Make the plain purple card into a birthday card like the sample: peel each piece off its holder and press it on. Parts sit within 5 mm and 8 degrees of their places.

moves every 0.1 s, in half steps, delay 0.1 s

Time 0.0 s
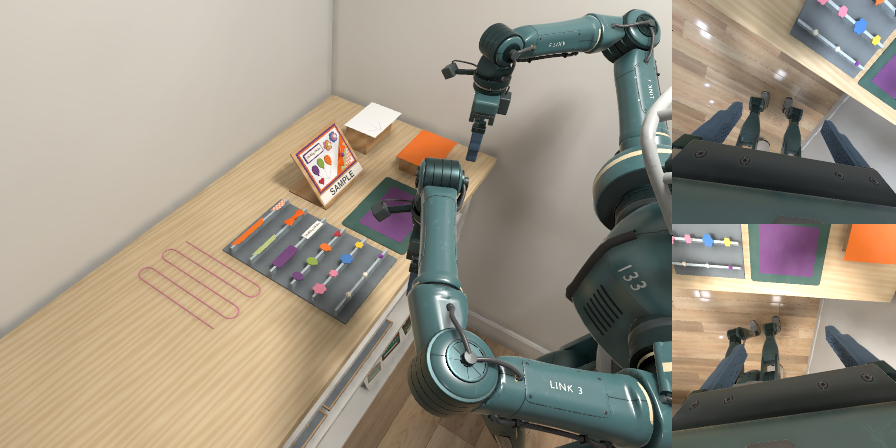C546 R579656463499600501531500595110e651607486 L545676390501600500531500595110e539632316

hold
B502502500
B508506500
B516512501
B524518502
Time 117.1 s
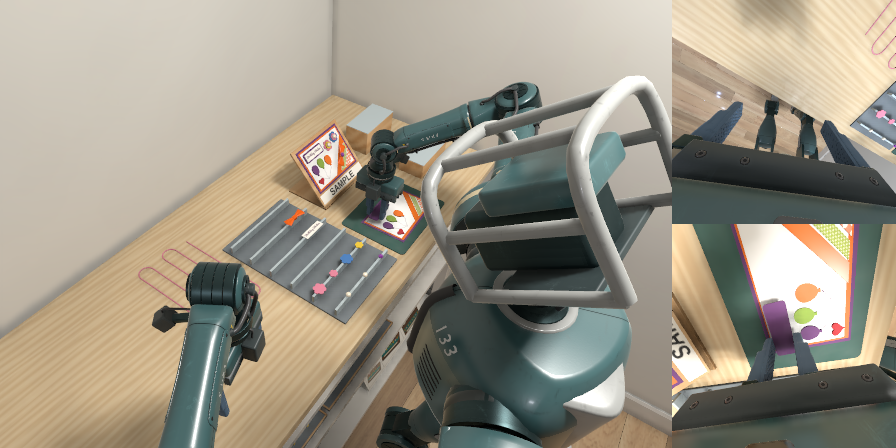C546 R534726480500600500585500448026e600637468 L471676337501600500528500596110e472635263

hold
hold
hold
hold
R497510502500504500500
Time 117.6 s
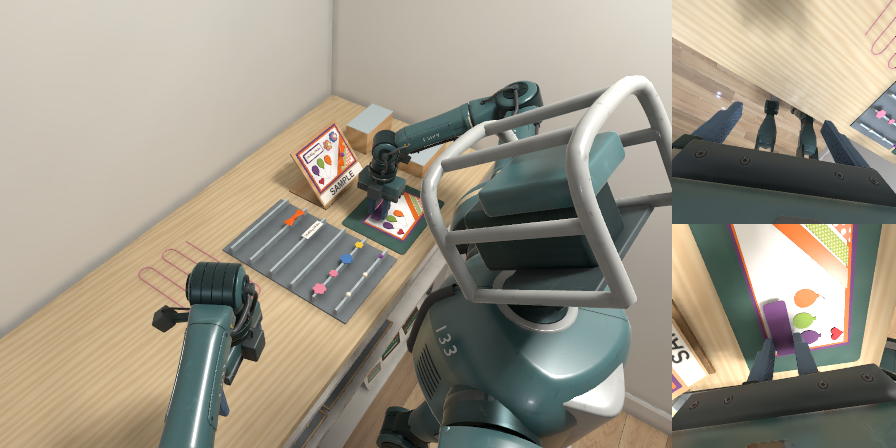C546 R535727480500600500585500448026e600636468 L470676337501600500529500596110e472635264

R493518504500508500500
R495518503
R498510501
hold
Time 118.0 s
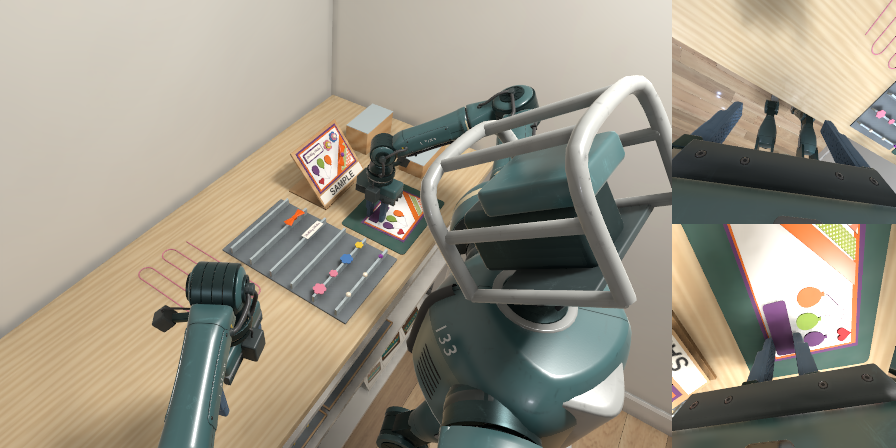C546 R534730481500600500583500445026e599639468 L470676337501600500529500596110e472635264

R500502500500500500510
R501502502500500500503
R501500502
R500492500
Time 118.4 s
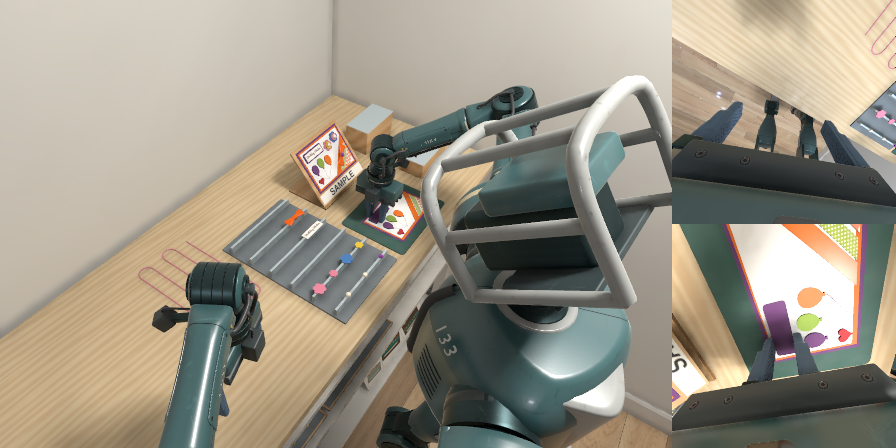C546 R534730481500600500583500445026e599640468 L470676337501600500529500596110e472635264

R497486502
R481490511
R468498520
R472510516
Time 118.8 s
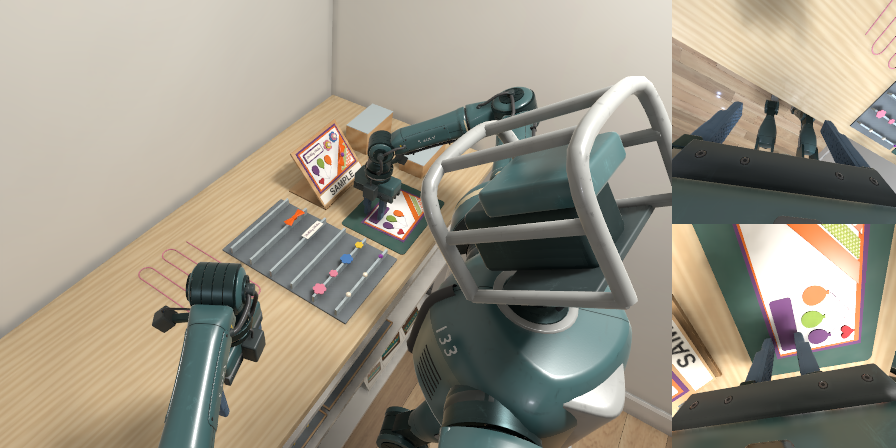C546 R532728482500600500583500445029e599640469 L471676337501600500529500596110e472635264

R488518507
R498514501
R502506499
R502498499
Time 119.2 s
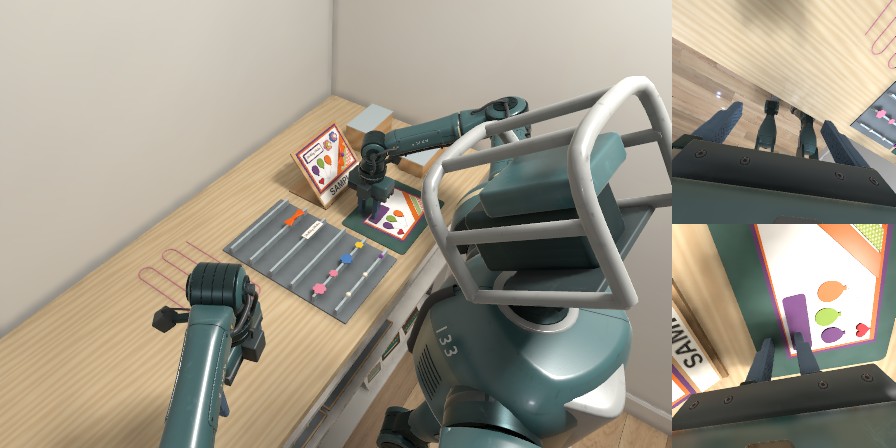C546 R529730484500600500583500445030e597646469 L471676337501600500529500596110e472635264

R505490504
R526490527
R543496545
R534508536
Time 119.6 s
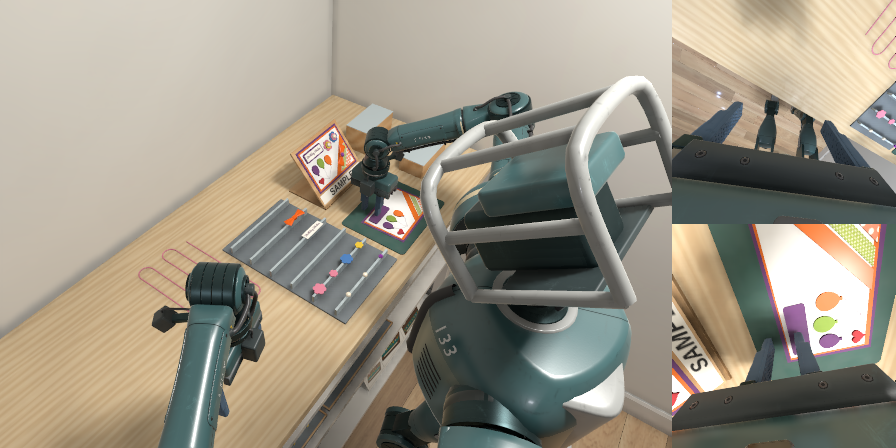C546 R532728487500600500583500445029e598643469 L470676337501600500529500596110e472635264

R513518516
R503516501
hold
hold
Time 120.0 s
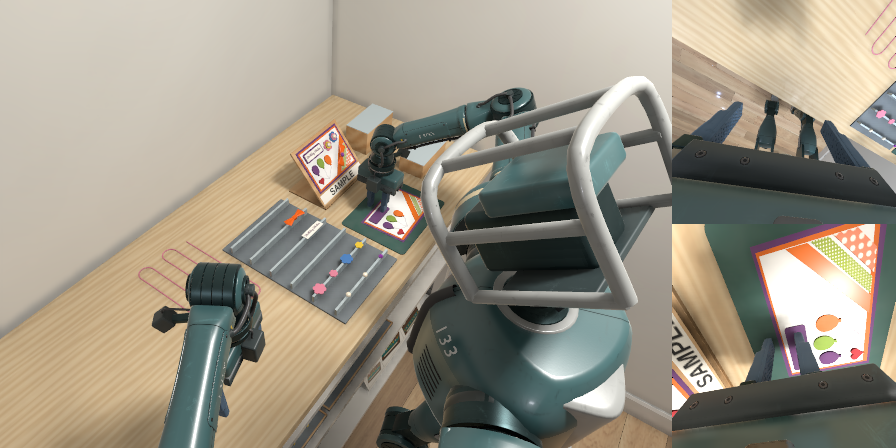C546 R535730491500600500583500445029e599641469 L471676337501600500529500596110e472635264

R502488499
R495468496500500500503
R471456482501500502503
R446460464
R425476452
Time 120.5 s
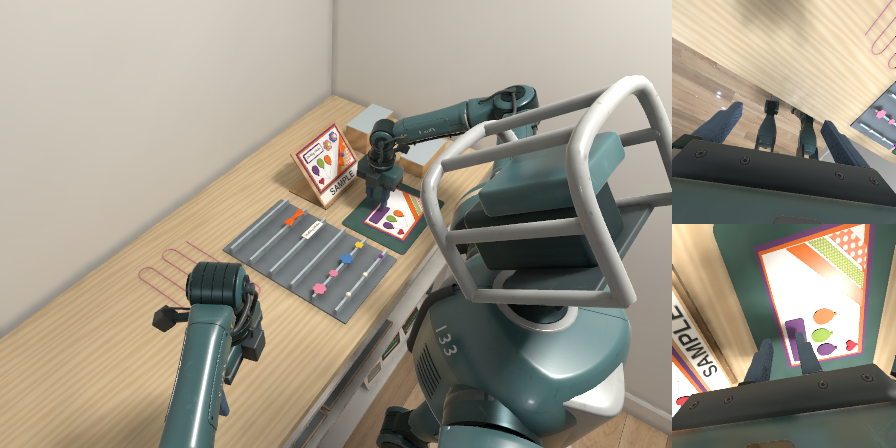C546 R533724489500600500583500445032e599639468 L471676337501600500529500596110e472635264

R415488446499502498500
R411494442
R411496442
R411498442503502501500
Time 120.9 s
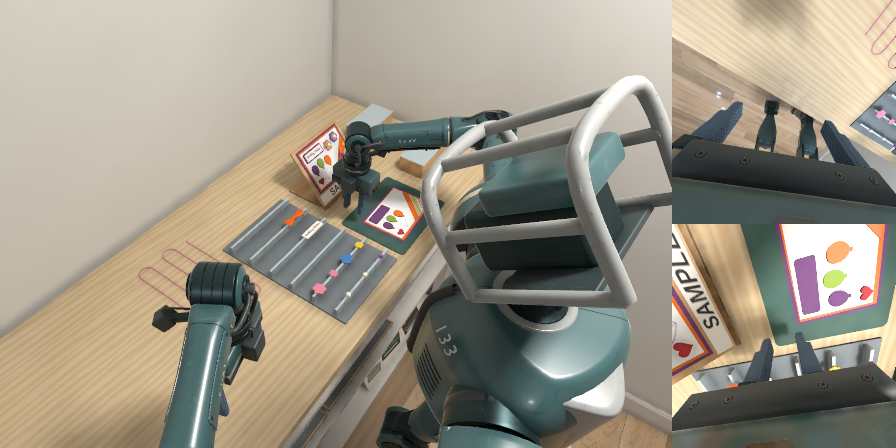C546 R517721478500600499583499444032e591658470 L471676337501600500529500596110e472635264

R413500443
R418502447
R425502452
R446502464500502500500
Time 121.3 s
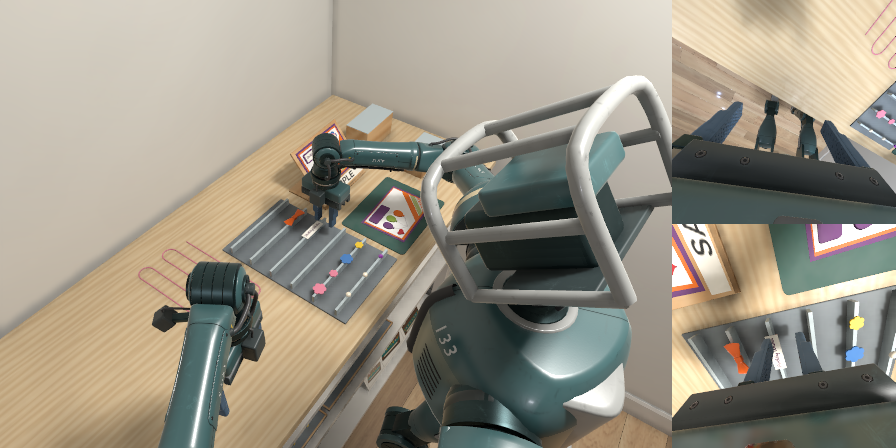C546 R499721466500600500582500443032e573674467 L470676337501600500529500596110e472635264

R467502477
R485500490
hold
hold
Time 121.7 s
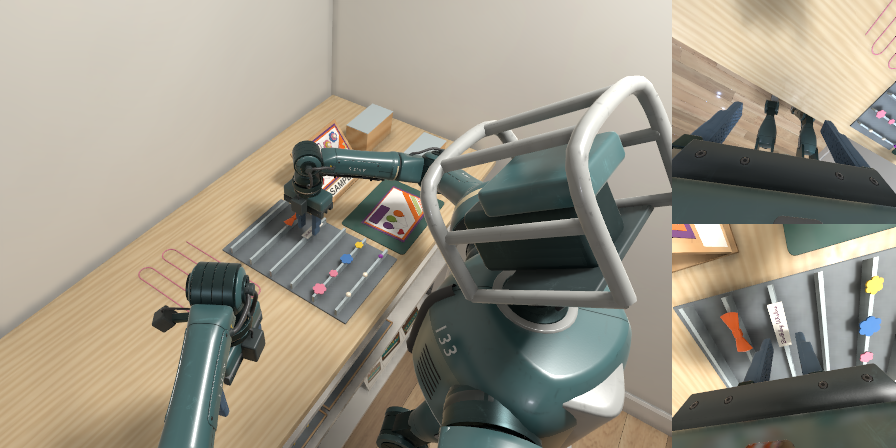C546 R491721460501600500581500442032e564678464 L470676337501600500529500596110e472635264

hold
R500500500
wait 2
R501512502
R499524503
R499524503
R500516500
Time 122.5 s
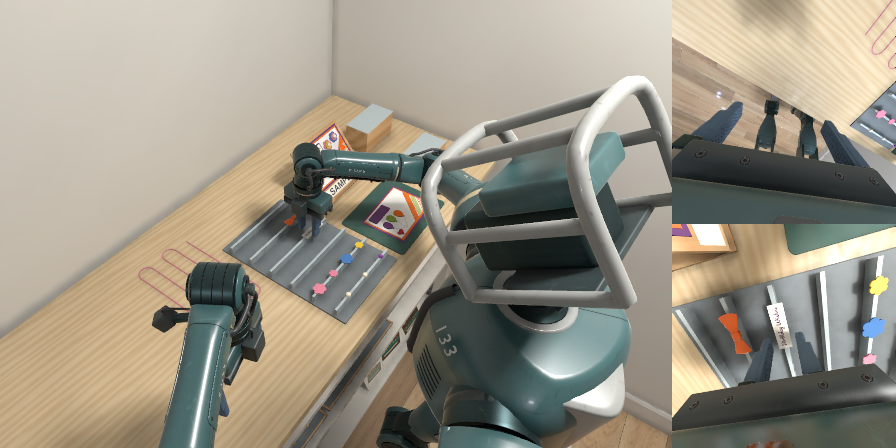C546 R491723460500600500581500442032e565678464 L471676337501600500529500596110e472635264

R500508500
R500504500
hold
R500500500501500502483
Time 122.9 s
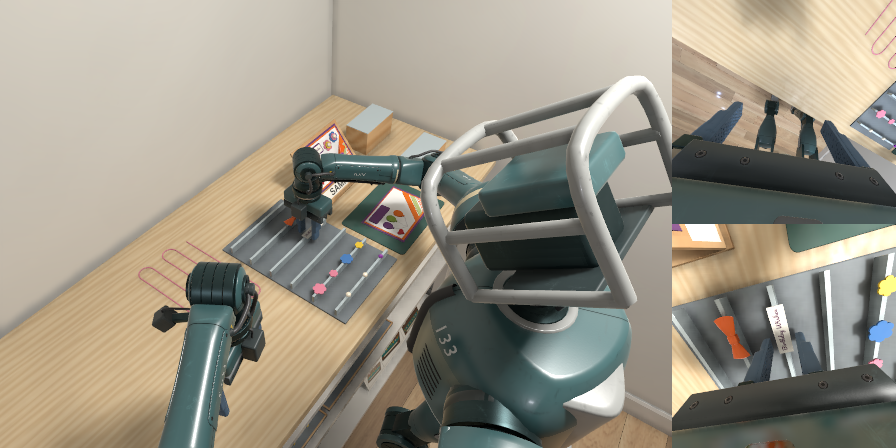C546 R491726460500600500581500442032e565679464 L471676337501600500529500596110e472635264

hold
hold
hold
hold
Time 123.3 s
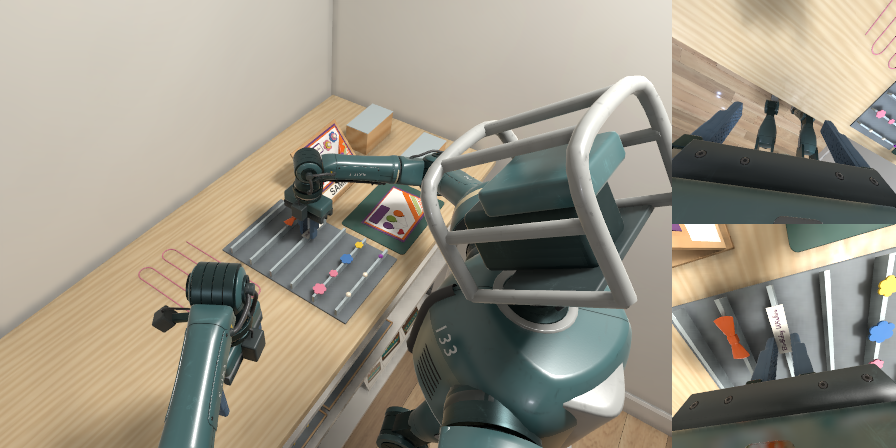C546 R491726460500600500581500442020e565679464 L471676337501600500529500596110e472635264

R500500500500500500495
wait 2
R502496499495500503500
R504490500491500505500
R516478505493500504500
R530470513
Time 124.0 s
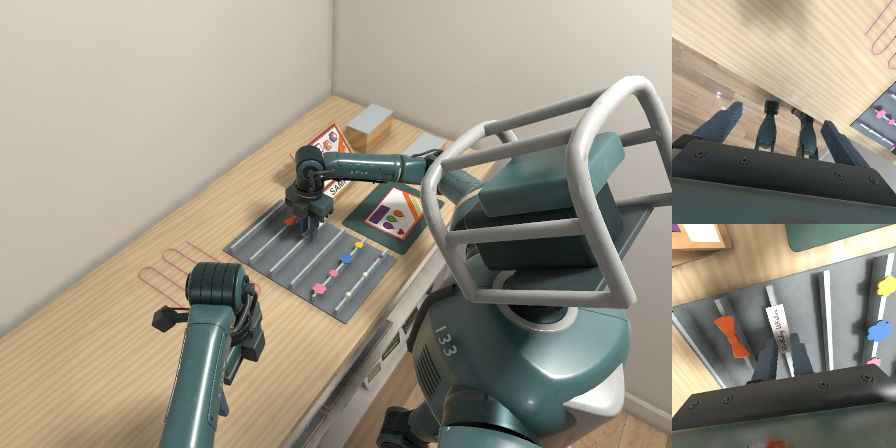C546 R491725460498600497581500442019e567678464 L470676337501600500529500596110e472635264

R558478525502498499500
R582492537
R594502542501498497500
R595504543501498497500
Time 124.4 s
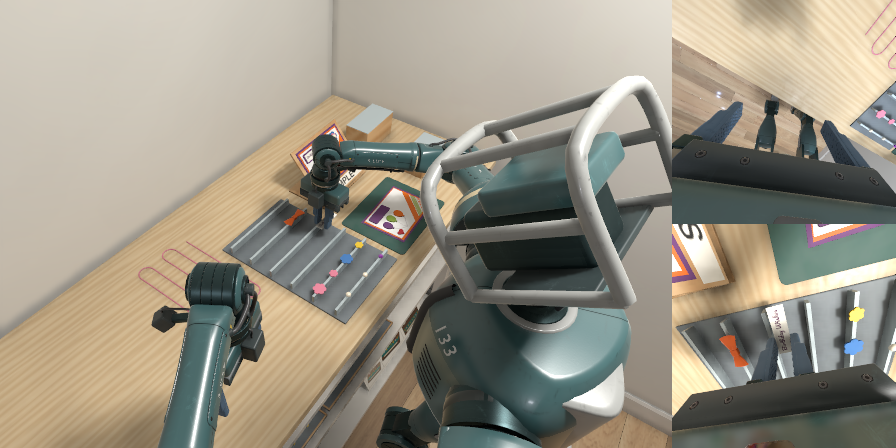C546 R502721465497600498582501443019e578671468 L470676337501600500529500596110e472635264

R595510543503498496500
R594512542
R588518538501498497500
R577520535
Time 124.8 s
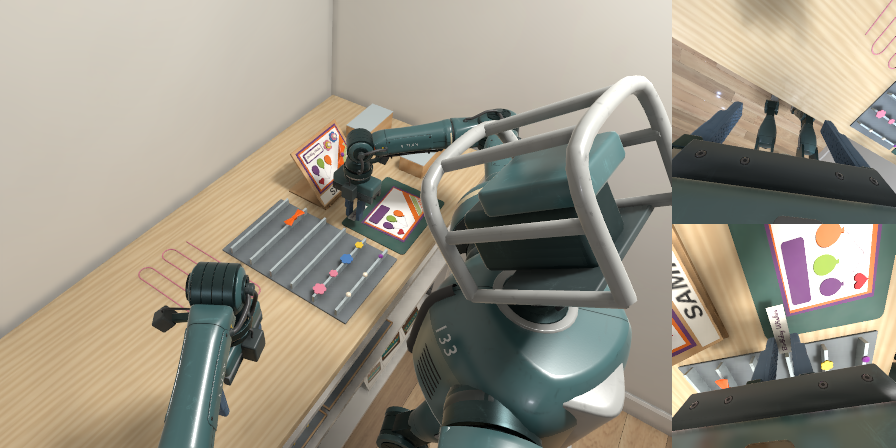C546 R521722475499600499583500444019e595650470 L471676337501600500529500596110e472635264

R556522526
R534516516
R516510507
R505504502502500499500
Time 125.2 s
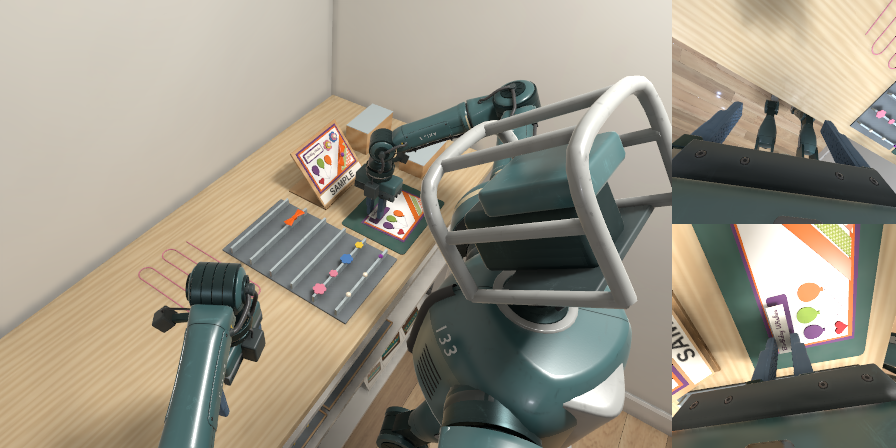C546 R533726480500600499584500445019e599636468 L471676337501600500528500596110e472635263

hold
hold
hold
R500506500
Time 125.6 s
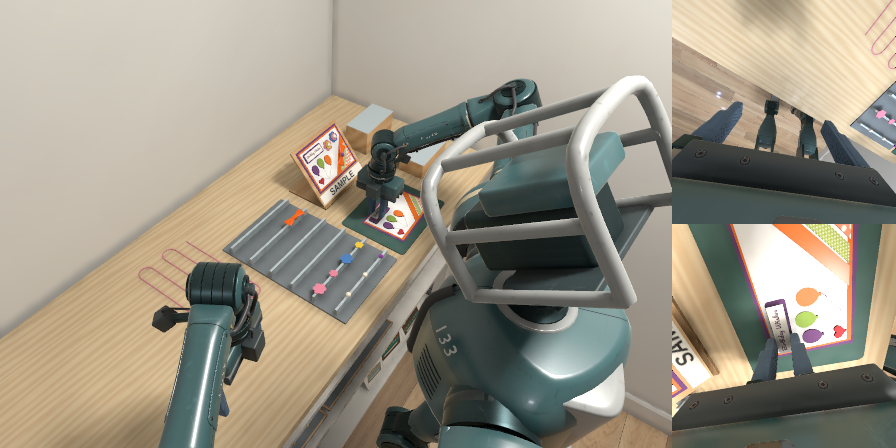C546 R534727481500600500584500445019e599635468 L470676337501600500529500596110e472635264

R500514500
R502516499
R500510500
R501504502
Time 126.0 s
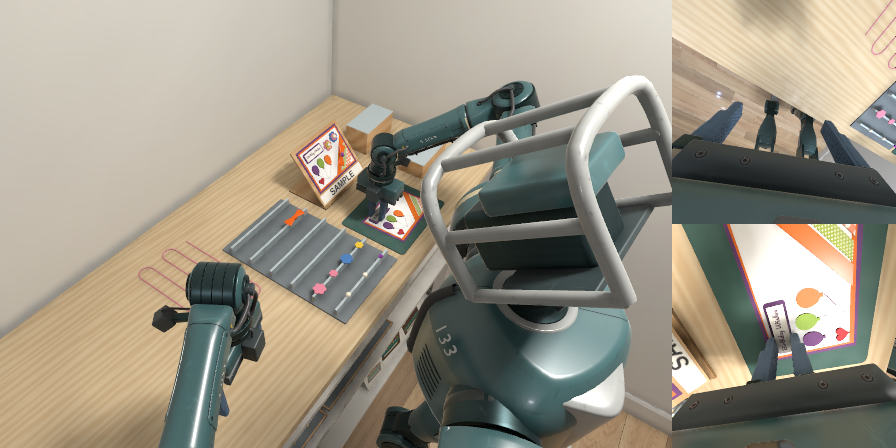C546 R534729481500600500584500445019e599637468 L470676337501600500529500596110e472635264

R501502502500500500510
R500500500500500500503
hold
R500494500
